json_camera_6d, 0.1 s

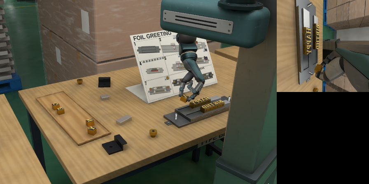R 182 15 1161, -50 86 -3, 79 44 -42, 11, tips 15 29 125, 16 65 126, 6 44 66. Base. Camera 1450, 1 -90 -43
{"arm": {"position": [0.182, 0.015, 1.161], "rotation": [0.352, 0.240, 0.905, 0.790, 0.443, -0.425], "gripper": 0.011, "thumb": [0.015, 0.029, 0.125], "index": [0.016, 0.065, 0.126], "middle": [0.006, 0.044, 0.066]}, "base": [0.000, 0.000, 0.000]}

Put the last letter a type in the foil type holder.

{"arm": {"position": [0.227, 0.026, 1.157], "rotation": [0.632, 0.335, 0.699, 0.577, 0.400, -0.712], "gripper": 0.000, "thumb": [0.016, 0.034, 0.123], "index": [0.016, 0.059, 0.125], "middle": [0.006, 0.044, 0.066]}, "base": [0.000, 0.000, 0.000]}
